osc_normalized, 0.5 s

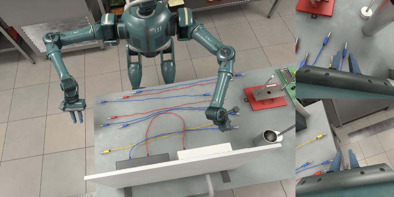R 552 -393 122, 57 -1 -82, 0 -100 1, 24. L 589 418 62, -2 58 -82, 100 4 0, 24. Base. Camera 952 47 1125, -45 -5 -89, 2 100 -7

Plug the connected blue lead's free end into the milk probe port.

[0.000, 0.000, 0.000, 0.000, 0.000, 0.000, 0.56, 0.004, 0.096, -0.290, -0.012, 0.007, -0.028, 0.56, 0.000, 0.000, 0.000]
